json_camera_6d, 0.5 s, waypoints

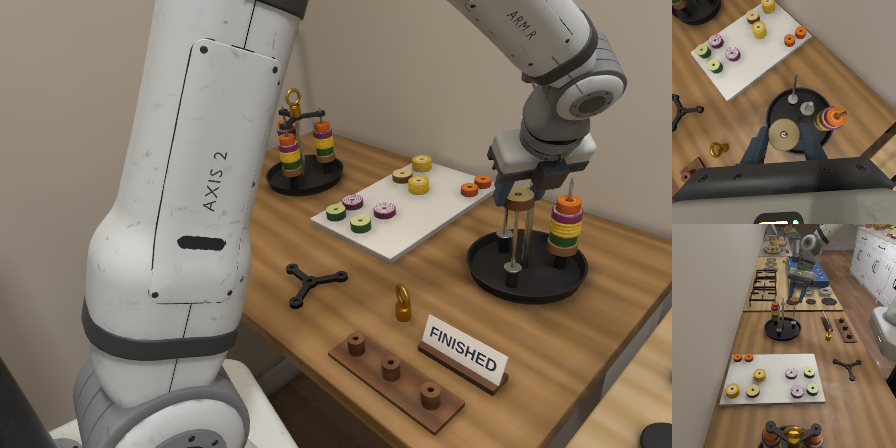R 254 -43 710, 4 48 88, 99 -16 4, 43. Base. Camera 1393, -11 -85 -52
{"arm": {"position": [0.254, -0.043, 0.710], "rotation": [-0.156, -0.864, 0.478, 0.987, -0.156, 0.041], "gripper": 0.043}, "base": [0.000, 0.000, 0.000]}

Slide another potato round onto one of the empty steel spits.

{"arm": {"position": [0.265, 0.035, 0.758], "rotation": [-0.157, -0.864, 0.478, 0.987, -0.157, 0.039], "gripper": 0.040}, "base": [0.000, 0.000, 0.000]}
